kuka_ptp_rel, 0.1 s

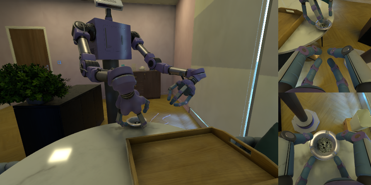R joints 39 9 52 95 -146 70, 607 -237 804, -32 48 -82, 91 -8 -40, 100, tips 0 -60 179, 59 0 179, 0 59 179, -59 0 179. L joints 44 -1 40 94 -121 73, 656 34 838, -21 -79 -57, -79 -21 58, 30, tips 0 25 179, 25 0 179, 0 -25 179, -25 0 179. Camera 1083 -641 1081, -72 66 -23, 68 73 -3

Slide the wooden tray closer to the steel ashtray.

R: GRIP(100.5)
L: GRIP(30.4)
